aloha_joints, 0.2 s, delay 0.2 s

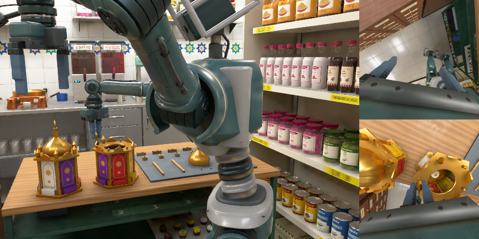R joints 82 32 -77 60 80 -95 49, 597 -258 215, -1 0 -100, -38 -93 0, 16. L joints 9 124 20 110 133 -102 28, 305 359 484, 0 0 -100, 0 -100 0, 110. Torso joints 440. Base. Camera -164 897 538, 31 -93 -19, -95 -32 -1
[0.153, 2.169, 0.343, 1.911, 2.318, -1.781, 0.484, 1.00, 1.437, 0.554, -1.342, 1.039, 1.398, -1.652, 0.850, 0.14, 0.440, 0.000, 0.000, 0.000]

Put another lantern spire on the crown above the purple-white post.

[0.154, 2.169, 0.343, 1.911, 2.318, -1.781, 0.484, 1.00, 1.407, 0.543, -1.344, 1.014, 1.388, -1.630, 0.836, 0.00, 0.440, 0.000, 0.000, 0.000]
